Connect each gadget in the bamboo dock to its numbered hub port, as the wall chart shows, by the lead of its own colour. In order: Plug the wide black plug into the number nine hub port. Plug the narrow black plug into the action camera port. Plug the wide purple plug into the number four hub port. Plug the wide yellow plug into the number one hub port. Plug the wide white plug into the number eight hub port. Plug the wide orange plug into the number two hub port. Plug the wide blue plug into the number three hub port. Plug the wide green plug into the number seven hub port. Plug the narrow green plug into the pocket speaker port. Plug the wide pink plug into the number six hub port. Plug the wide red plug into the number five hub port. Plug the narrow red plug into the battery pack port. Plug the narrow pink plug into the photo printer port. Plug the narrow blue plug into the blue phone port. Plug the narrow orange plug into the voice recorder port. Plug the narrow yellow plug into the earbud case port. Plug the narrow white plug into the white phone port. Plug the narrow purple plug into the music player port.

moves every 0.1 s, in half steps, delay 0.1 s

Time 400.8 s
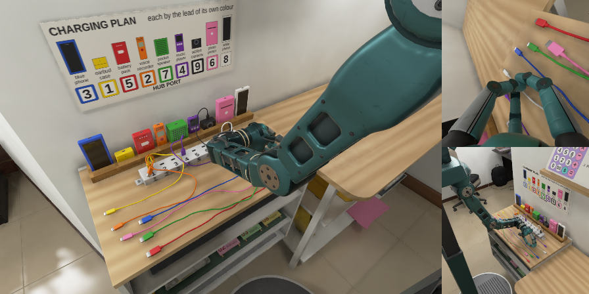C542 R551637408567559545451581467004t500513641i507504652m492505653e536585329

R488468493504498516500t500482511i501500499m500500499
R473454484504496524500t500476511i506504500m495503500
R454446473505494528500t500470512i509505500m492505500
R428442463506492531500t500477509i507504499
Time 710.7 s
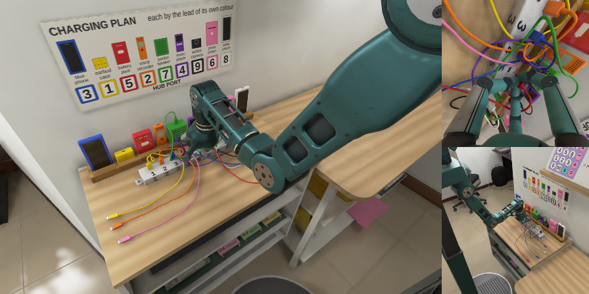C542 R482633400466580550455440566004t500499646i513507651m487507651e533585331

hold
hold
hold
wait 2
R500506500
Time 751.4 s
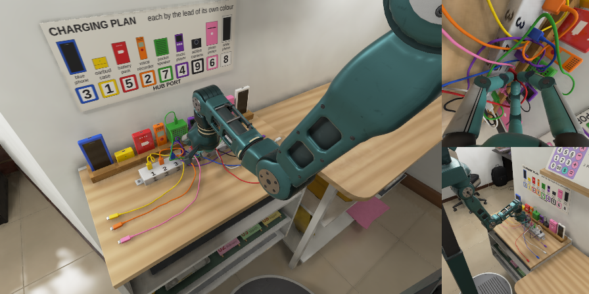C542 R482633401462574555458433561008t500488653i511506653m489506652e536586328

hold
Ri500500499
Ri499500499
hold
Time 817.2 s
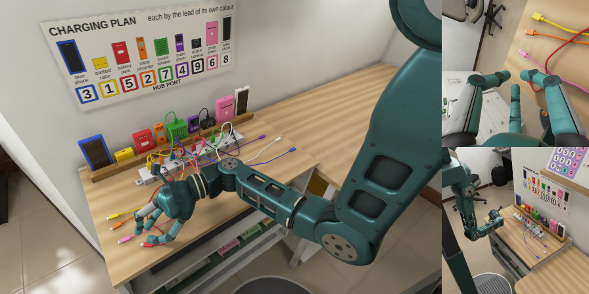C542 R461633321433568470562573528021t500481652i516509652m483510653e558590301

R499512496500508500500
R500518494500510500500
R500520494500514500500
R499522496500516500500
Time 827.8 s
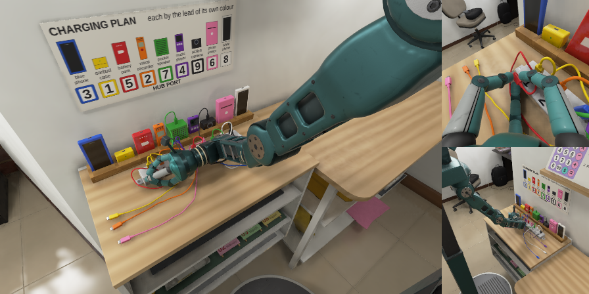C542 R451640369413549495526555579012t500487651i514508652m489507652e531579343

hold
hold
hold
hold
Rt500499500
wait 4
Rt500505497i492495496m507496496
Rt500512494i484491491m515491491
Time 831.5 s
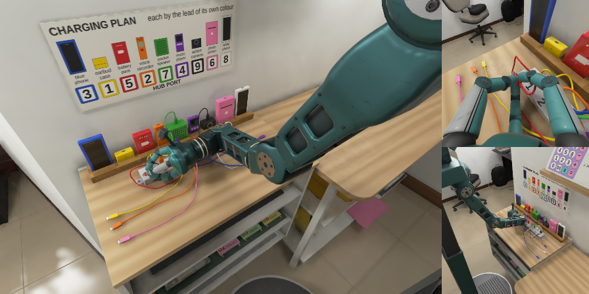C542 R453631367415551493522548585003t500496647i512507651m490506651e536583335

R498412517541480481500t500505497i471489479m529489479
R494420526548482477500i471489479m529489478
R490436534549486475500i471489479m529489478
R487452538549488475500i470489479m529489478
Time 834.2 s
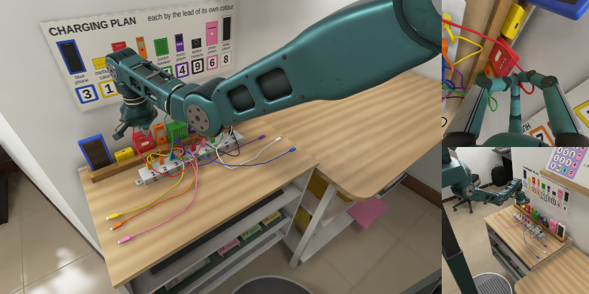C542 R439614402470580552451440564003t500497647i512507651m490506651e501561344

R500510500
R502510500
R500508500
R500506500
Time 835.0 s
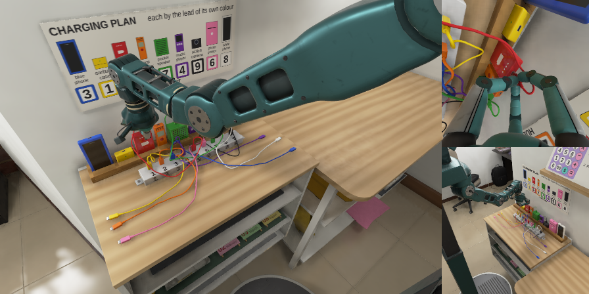C542 R439618402469579552452440564003t500497646i512507651m490506651e501561344

hold
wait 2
R500510500
R500512500
R500514500
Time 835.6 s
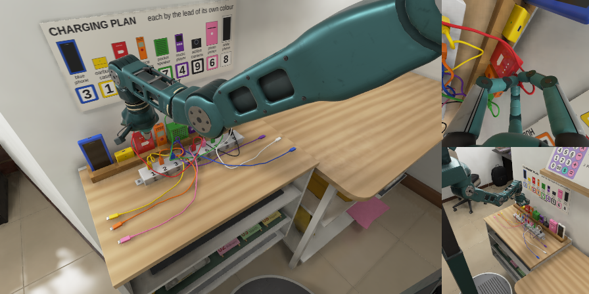C542 R439618402469579553452439563002t500498646i512507651m490506651e501561344

R500518500
R500518500498500499500
R500518500
hold
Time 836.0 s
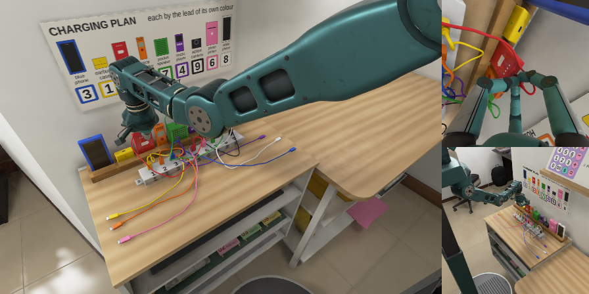C542 R439619402469579553452439563001t500499645i512507651m490506651e501561344

R500516500t500507496
hold
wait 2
R500514500495500497500t500509495i471483478m529483478
R500514500495500495500t500509494i470483477m529483477
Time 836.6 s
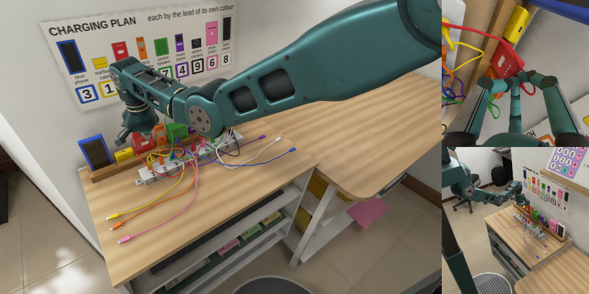C542 R439619402469579553452439564001t500500645i512507651m490506651e501561344

R499516502493500496500
R499516502493500496500t500509494
R500518502495500495500m530483476
R500520502
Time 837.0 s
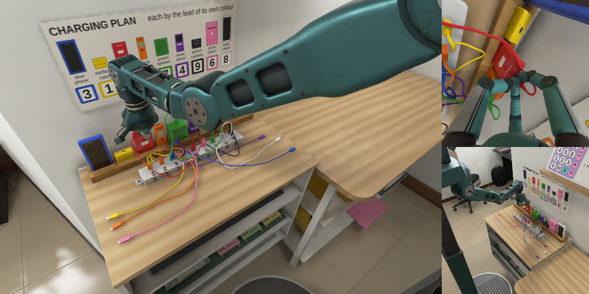C542 R439619402471582550451442566001t500501644i512507651m490506651e500558346

R500522502
R500522500
R500522500
hold
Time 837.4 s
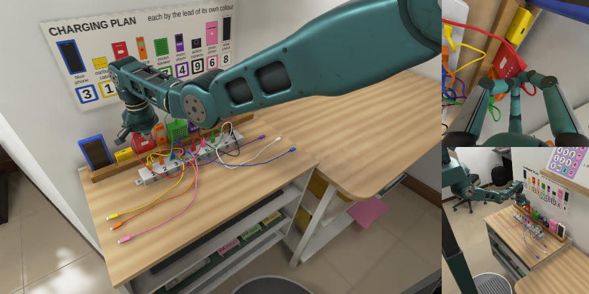C542 R439620402471582550451443566002t500502644i512507651m490506651e499557346

hold
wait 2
R500512500
R500510500
R500508500
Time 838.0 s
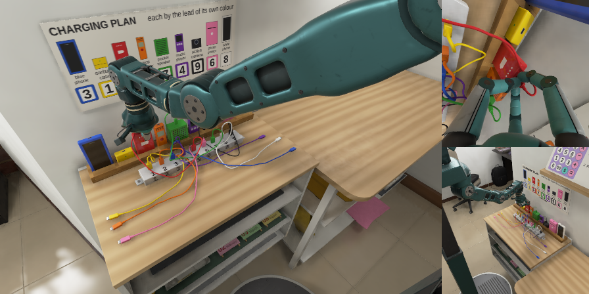C542 R439620402471582550451443566002t500502644i512507651m490506651e499557346

R501506498
R501506498500500500500
R501504498i470482476
hold
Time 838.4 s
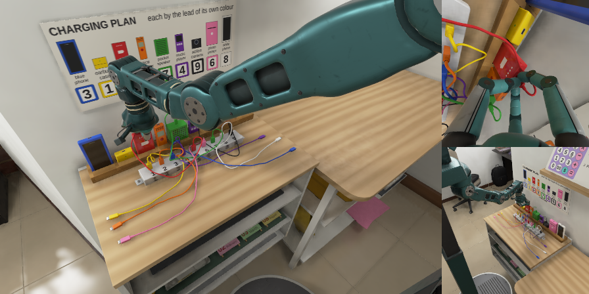C542 R439620402471582550451443566002t500502644i512507651m490506651e500558345

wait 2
Rt500506496i472484480m527484480
Rt500496501i484491490m515491490
Rt500483507i499500499m500500499
Rt500479508i505503501m494504501
Rt500482507i505503501m493504501
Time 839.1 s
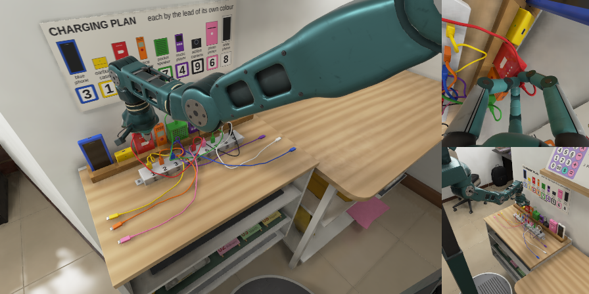C542 R439620402471582550451443566003t500497646i512507651m489506651e500559345

Rt500485505i505503501m494504501
Rt500485506i503501501m497502501
Rt500484506i501500500m500500501
Rt500483506
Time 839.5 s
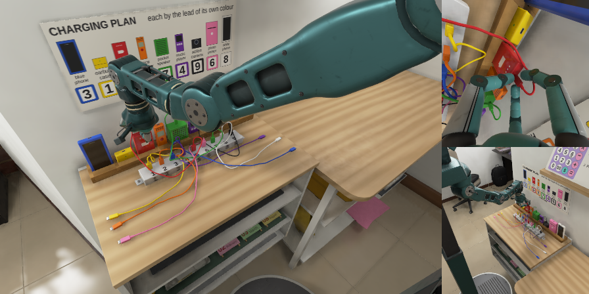C542 R439620402471582550451442566018t500489648i517510652m482510652e500559345

Rt500482507m501499500
R505506495500500500500t500481507
R509494485505500503500t500481507
R516476473510500506500t500481507
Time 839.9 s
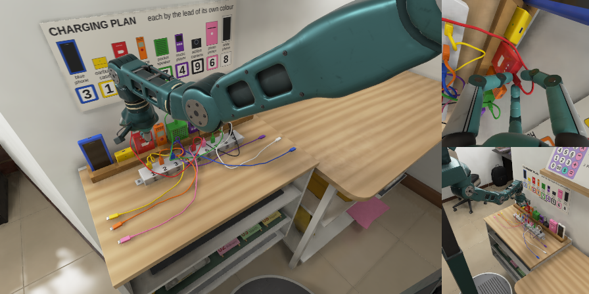C542 R439619402470581550452442565020t500485650i517510652m483510653e500559345

R520450466515500509500t500498501
R525440461510504514500t500510498
R526448458498512525500t500512496
R523466459486522533500t500508497
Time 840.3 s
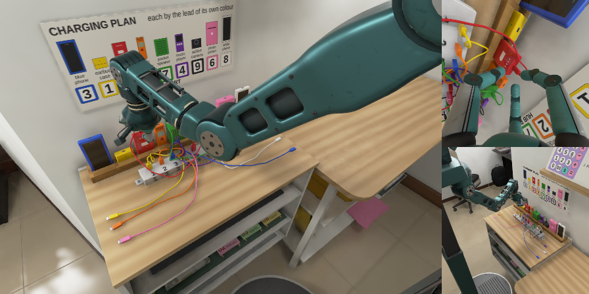C542 R443610395466575556456434561028t500472655i517510652m483510653e508571336

R519486460475528533500
R517498454466530529500
R517504446461530526500
R520508441458530523500
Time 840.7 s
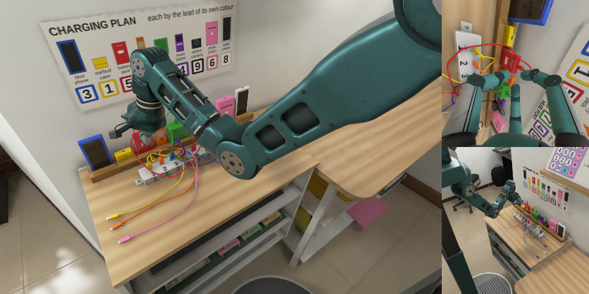C542 R448605385458575551485439578023t500480652i517510652m483510653e517578332

R523512436455528520500
R522516434453526516500
R522522434452526514500
R522526432452526512500
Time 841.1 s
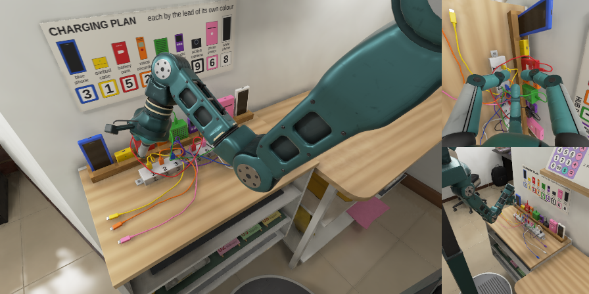C542 R453609369456584532515472595023t500480652i517510652m483510653e527583327

R520528431451524510500
R518528432451524509500
R514532434449524509500
R511534437449524509500
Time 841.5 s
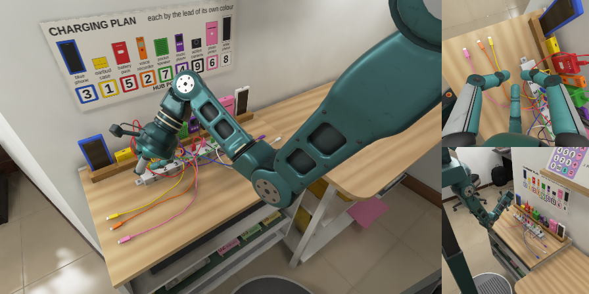C542 R457615353453588508534509594023t500480652i517510652m483510653e536587321

R507536438451524509500
R504538443451526509500
R501542448451526509500
R498544453453526508500
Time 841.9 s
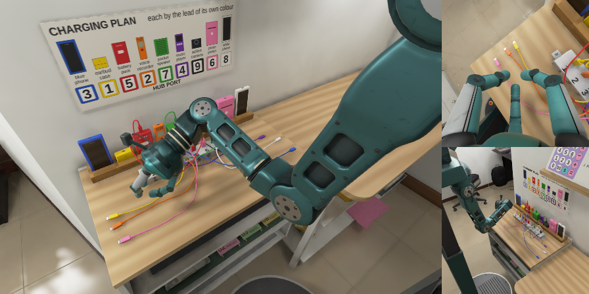C542 R458623339447583485549545575023t500480652i517510652m483510653e544589314

R493544458454526508500
R491542465458524507500
R490538476464522505500
R490530484472516505500
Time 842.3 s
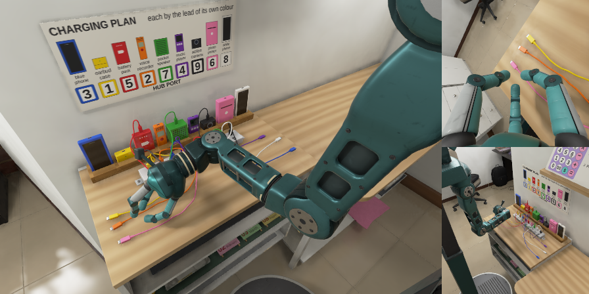C542 R456631331439574470557566549023t500480652i517510652m483510653e547590311

R491522490480512503500
R493514496488508501500
hold
hold
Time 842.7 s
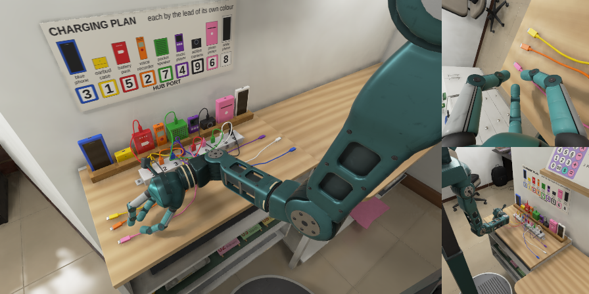C542 R454636328435567465559574531023t500480652i517510652m483510653e547590311

hold
hold
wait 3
R493506496
R483512492
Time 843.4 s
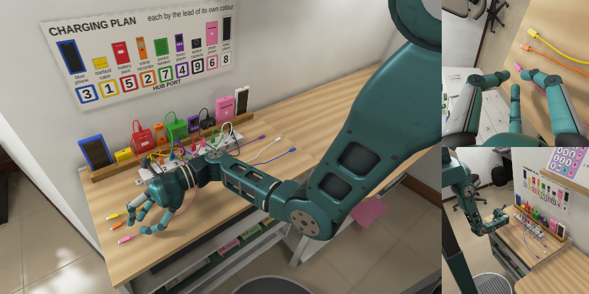C542 R454636328435567465559574531023t500480652i517510652m483510653e547590311

R476516488502500500500
R474518486
R474520486
R476522488501498498500
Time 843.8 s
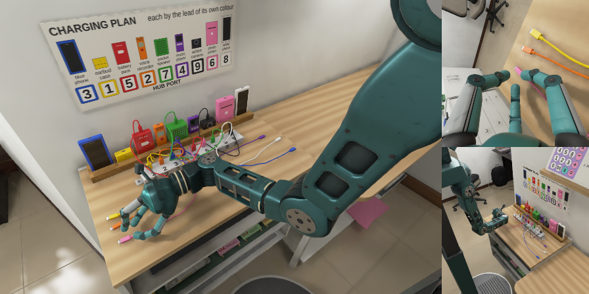C542 R449639326435568465560574532023t500480652i517510652m483510653e545590312

R483522490
R488518495500500500500
R495514497
R498508499
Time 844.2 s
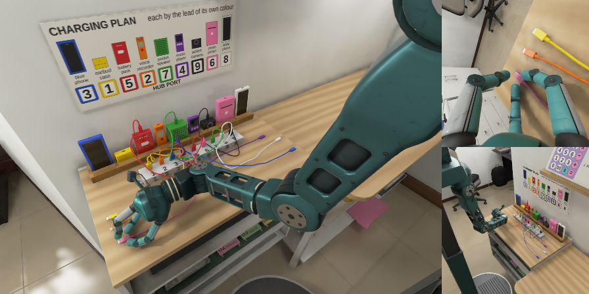C542 R445644324436568465560573532023t500480652i517510652m483510653e541589314

hold
R500502500
Ri500500501
hold
Rt500503500i498499500m502499500
R500504500t500505500i496498500m504498500
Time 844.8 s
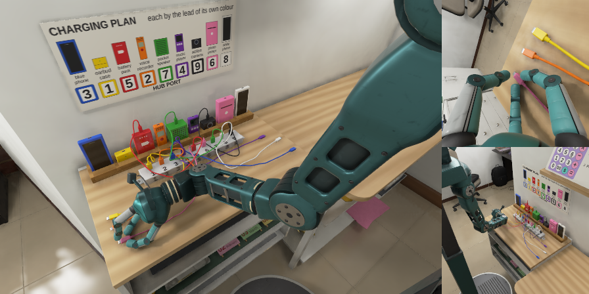C542 R445645324436568465560573532022t500480652i516510652m484509652e540589314

Ri496498500
R500504500t500505500i496498500m504498500
Rt500501499i499499499m502499499
Rt500503498i495497497m505497497
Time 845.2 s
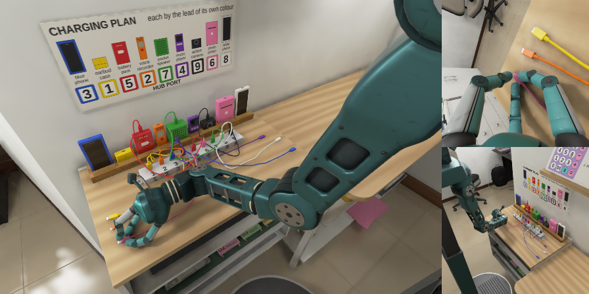C542 R445645324435568465560573532013t500486652i513507652m487507653e540589315

Rt500504498i493496496m507496496
Rt500504498m507496496
hold
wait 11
R500486500
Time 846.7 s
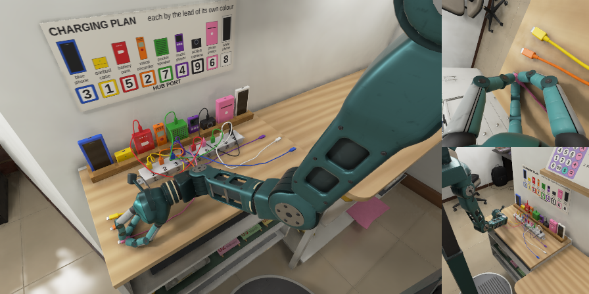C542 R445645324436568465560573532008t500491649i512507651m488507651e540589315

R501468504505500503500
R504452516513498509500
R510446531520496513500
R514446556528494520500
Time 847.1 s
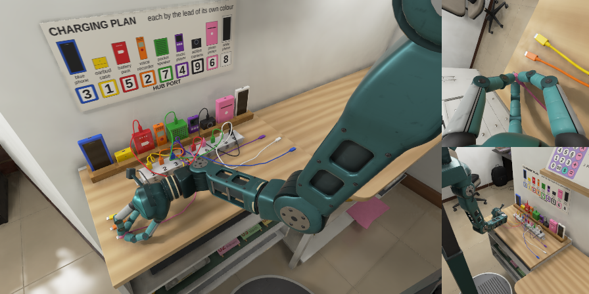C542 R445639325434568468558573536008t500491649i512507651m488507651e543589313

R518454580535492522500
R520470594539494523500
R519486598539494523500
R518502596537494524500
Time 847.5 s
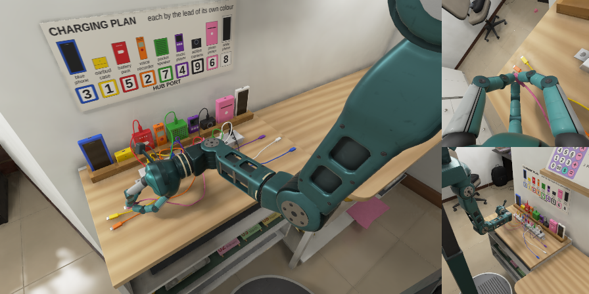C542 R449629341425563481544570556008t500491649i512507651m488507651e544589315

R517516591535494522500
R510528572530494519500
R503534553524496514500
R500532533515498509500
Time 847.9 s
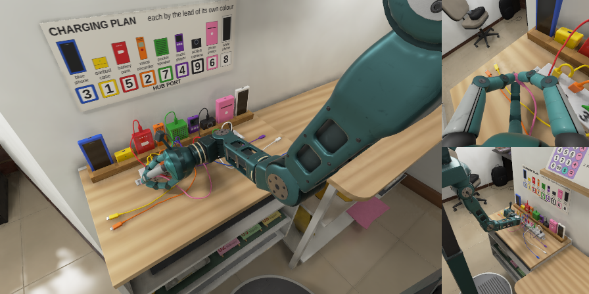C542 R452632361415552493530559575008t500491649i512507651m488507651e539586327

R498524517509500504500
R496516509504500501500
R496512507
R495508505
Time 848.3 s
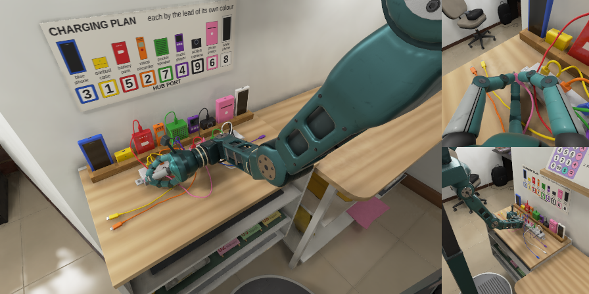C542 R452638366413549496526554580008t500491649i512507651m488507651e535583336

R497506503
hold
hold
hold
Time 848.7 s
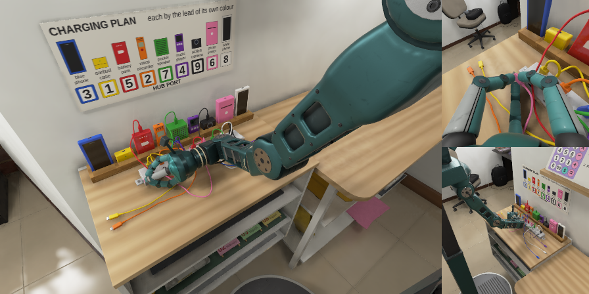C542 R451639367413549496527554580008t500491649i512507652m488507651e534582337

hold
hold
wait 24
R499502502
R497502505
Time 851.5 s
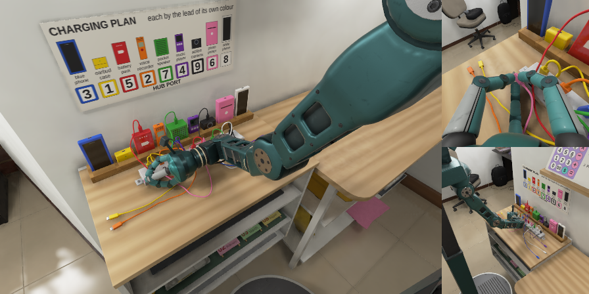C542 R451639367413549496527554580008t500491649i512507652m488507651e534582337

R497504505
R497506505
R497506505
R497504505
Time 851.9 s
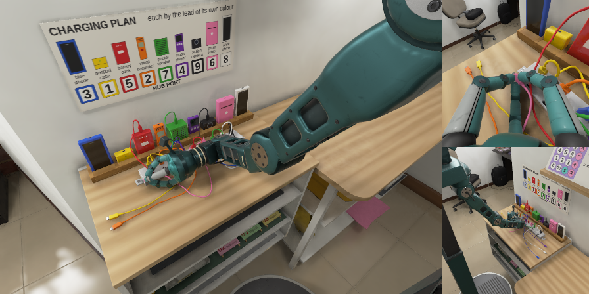C542 R451639367413549496526554580008t500491649i512507651m488507651e533581339

R497504505
hold
hold
hold
Rt500499500i495497497m505497497
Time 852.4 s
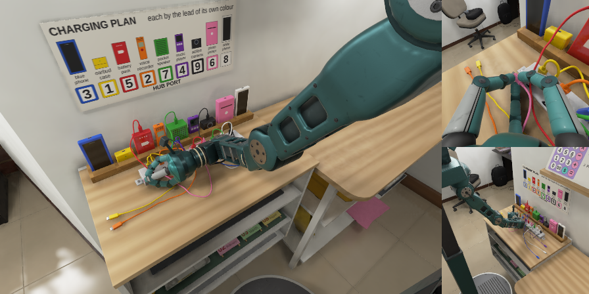C542 R451640368413549495526554580008t500491649i512507651m489507651e532580340

R497504505t500498501i496498498m504498498
R497506505t500497501i497498499m503498499
Rt500498501
R497504505i498499499m502499500
Rt500499501
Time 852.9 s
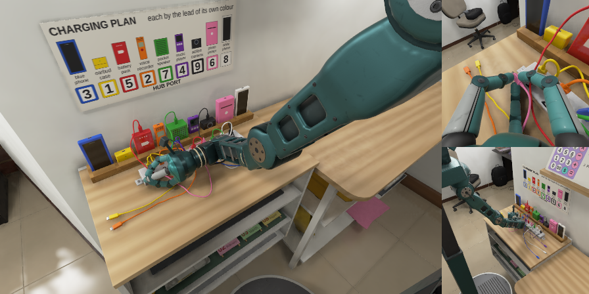C542 R451640368413549496526554580010t500488650i513507652m488507651e531579341

Ri498499499
Rm502499499
hold
hold
hold
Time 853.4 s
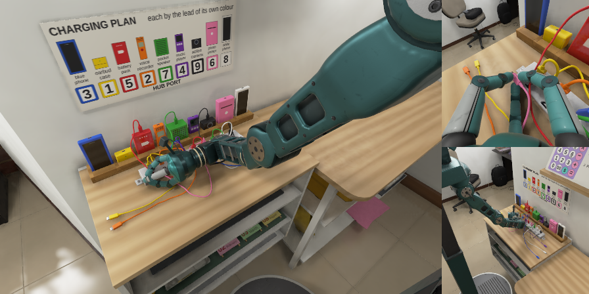C542 R450640368413549496527554580012t500487651i513507651m487507652e531579342

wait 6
Rt500501500i497498499m504498499
Rt500507496i489493494m512493493
Rt500515492i480488487m521488486
Rt500518489i474485482m526485481
Rt500513493
Rt500510494
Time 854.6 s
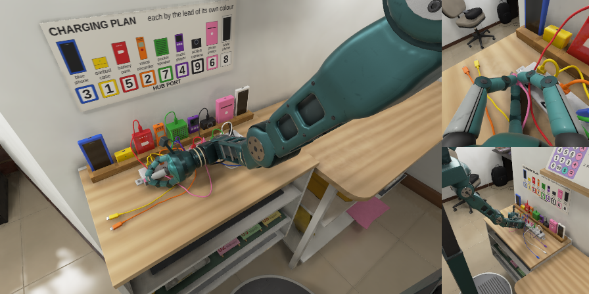C542 R450640368413549496527554580004t500496647i511507651m489506651e531579342

hold
hold
hold
R500500500
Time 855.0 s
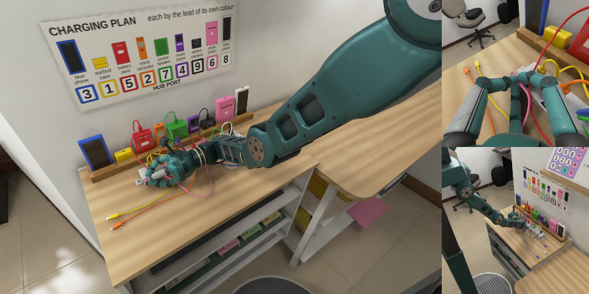C542 R450640368413549496526554580003t500497647i511506651m489506651e531579342

R501498498
R503496495
R505494495
R505492495
